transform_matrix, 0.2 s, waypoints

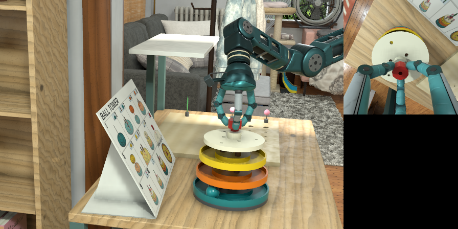R 509 434 212, 0 0 -100, 17 -99 0, 30, tips 0 -23 151, 20 12 151, -20 11 152. Base. Camera 431 1729 585, 18 -95 -27, -98 -20 3
matrix: 0.986 0.166 0.000 0.509 0.166 -0.986 -0.004 0.434 0.000 0.004 -1.000 0.212; gripper: 0.030; thumb: 0.000 -0.023 0.151; index: 0.020 0.012 0.151; middle: -0.020 0.011 0.152
base: 0.000 0.000 0.000

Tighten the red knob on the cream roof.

matrix: 0.956 -0.293 0.006 0.509 -0.293 -0.956 -0.001 0.435 0.006 -0.001 -1.000 0.213; gripper: 0.015; thumb: 0.000 -0.020 0.150; index: 0.016 0.009 0.150; middle: -0.015 0.009 0.150
